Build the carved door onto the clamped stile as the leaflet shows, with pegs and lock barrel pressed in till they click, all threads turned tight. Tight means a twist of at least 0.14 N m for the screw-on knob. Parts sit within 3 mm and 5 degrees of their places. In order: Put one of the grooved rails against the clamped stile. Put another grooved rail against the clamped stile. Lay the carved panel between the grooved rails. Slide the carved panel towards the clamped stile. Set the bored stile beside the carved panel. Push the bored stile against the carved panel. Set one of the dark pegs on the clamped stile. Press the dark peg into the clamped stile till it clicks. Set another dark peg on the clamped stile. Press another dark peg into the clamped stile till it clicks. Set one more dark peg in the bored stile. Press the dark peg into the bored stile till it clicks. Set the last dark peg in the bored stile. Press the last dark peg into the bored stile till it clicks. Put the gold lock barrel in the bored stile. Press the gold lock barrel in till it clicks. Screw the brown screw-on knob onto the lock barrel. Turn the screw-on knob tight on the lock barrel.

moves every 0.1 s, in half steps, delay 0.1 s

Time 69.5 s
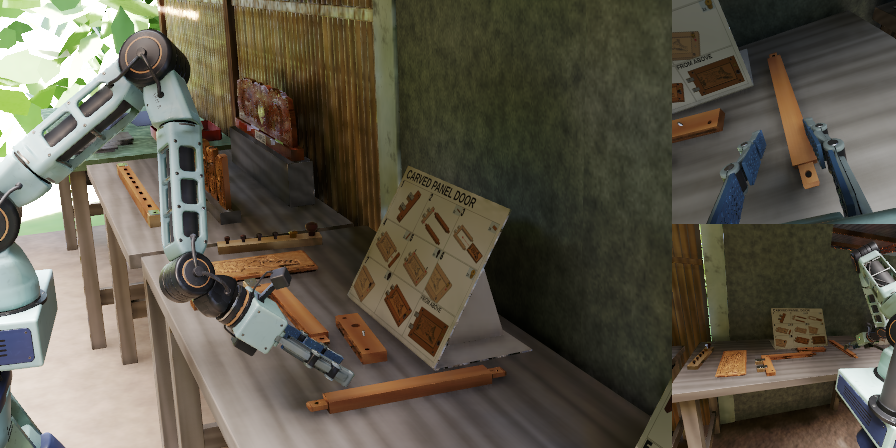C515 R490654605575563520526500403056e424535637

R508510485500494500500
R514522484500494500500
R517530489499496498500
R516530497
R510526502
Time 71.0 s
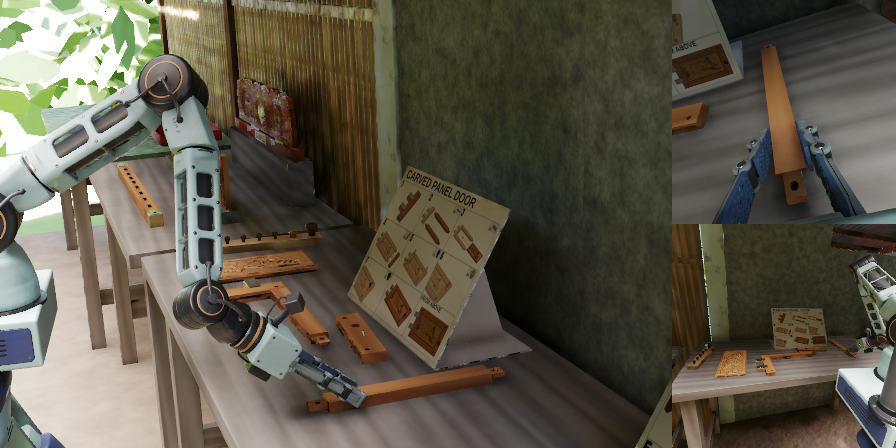C515 R494663602575562523529500404035e432545633

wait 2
R500492500
R498484501
R496476500500504500500
R492474502500508500500
R485478505500518500500
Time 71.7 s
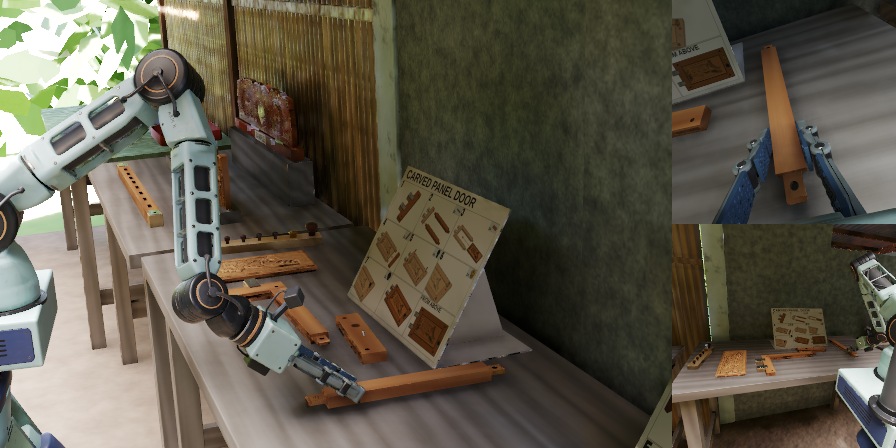C515 R494659602575563521527500404035e428540635

R478486506500528500500
R471494510499532498500
R469498509499534498500
R468500507500536500500
R470500508500536500500
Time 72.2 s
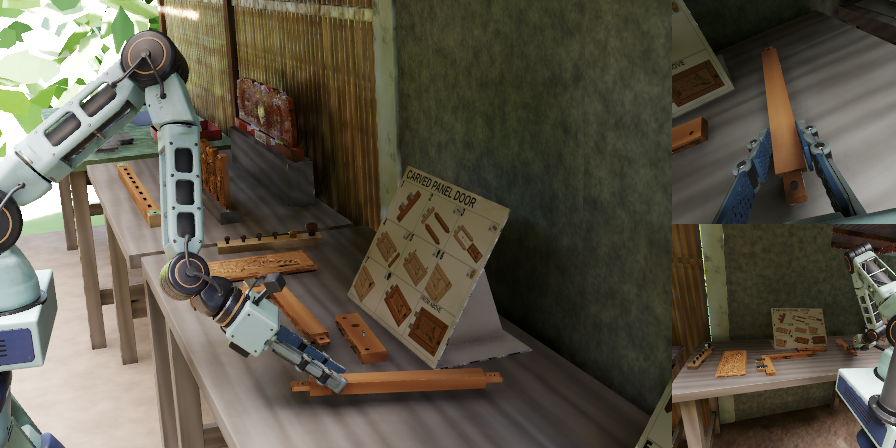C515 R487656605578563499499499400035e421535648

R470500508500536500500
R471498510499536498500
R473498509499536498500
R470498508499536498500
R466498508499536498500
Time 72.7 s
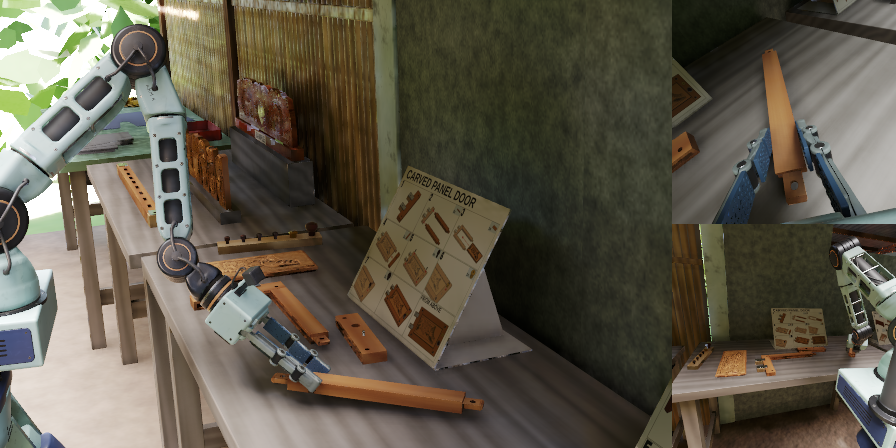C515 R479656607572563470462500408035e411535666

R463498507500536500500
R464498509500536500500
R466498508499536498500
R468498507499534498500
R473498509499532498500
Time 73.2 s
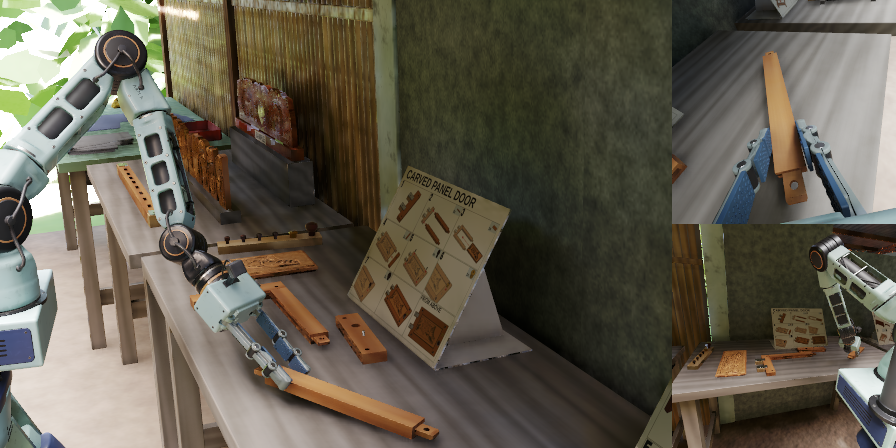C515 R470656609559563450435500424035e395541687

R479500508499524498500
R488500508499514498500
R496498500499506498500
R499498498
hold
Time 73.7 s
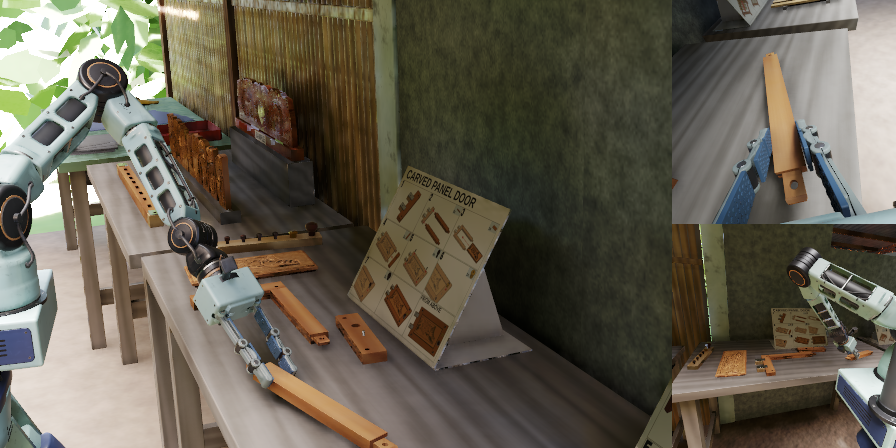C515 R466656611550563441424500435035e386552698

hold
hold
R500500500497500499500 B500501500
B499504500
B499508500
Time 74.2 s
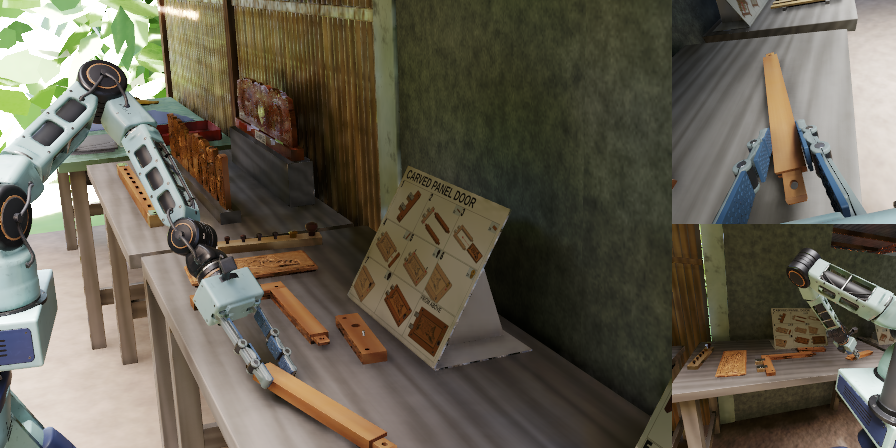C515 R466656611550563441424500435035e385553700

B499511500
B498514500
B497517500
B497520500
B497522500
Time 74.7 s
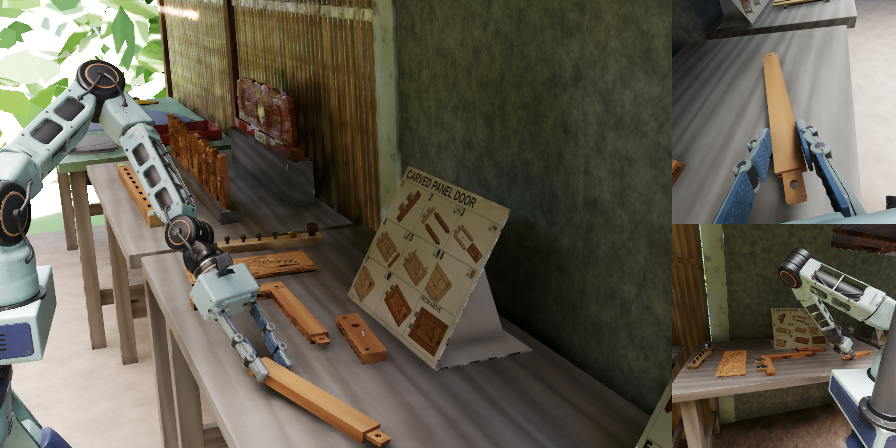C515 R463656619550563441424500435035e382553707

B497525500
R500498500 B497527500
B496530500
B495532500
B495534500
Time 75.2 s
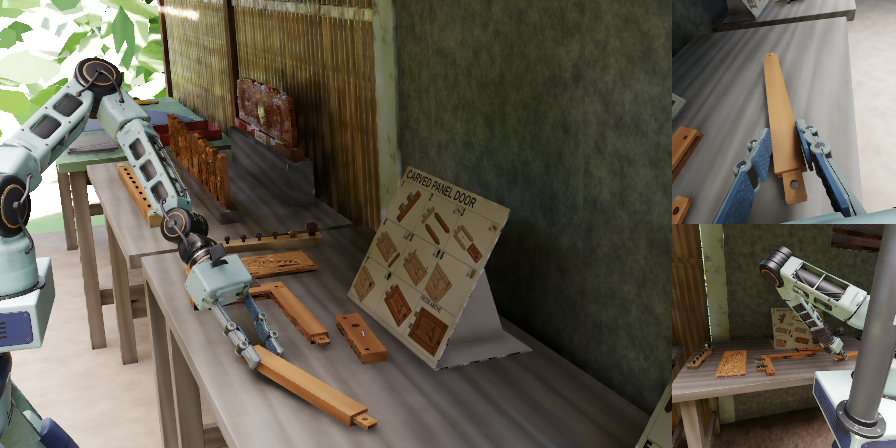C515 R458656634550563441424500435035e377553722

B496535501
B496536501
B495537500
B495538500
B495539500
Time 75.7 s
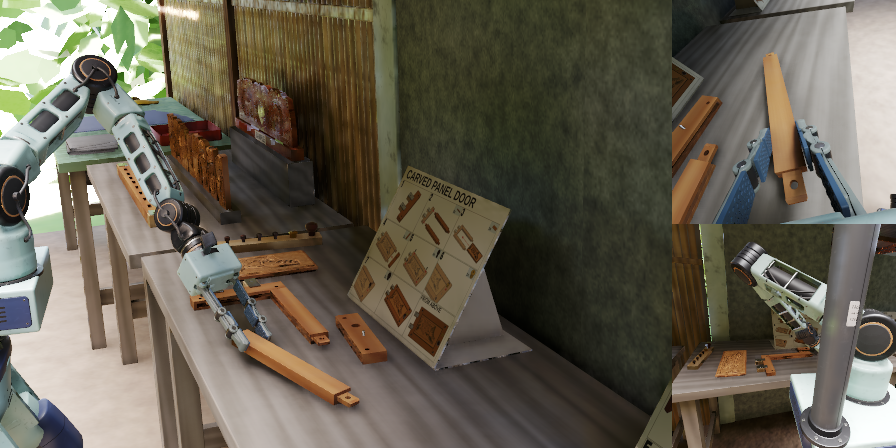C515 R452656653551563441424500435035e371553741

B494539500
B494539500
B495539500
B495538500
B495537500
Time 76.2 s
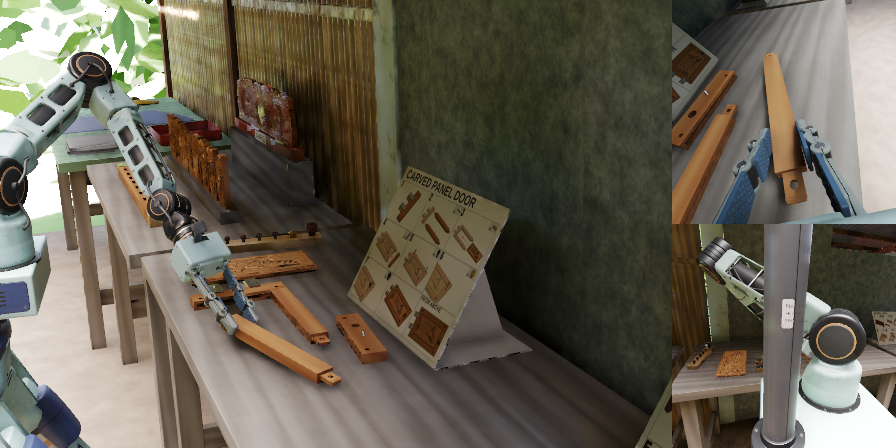C515 R445656674550563441424500435035e364553762

B495537500
B495536500
B496534500
B496533501
B496531501
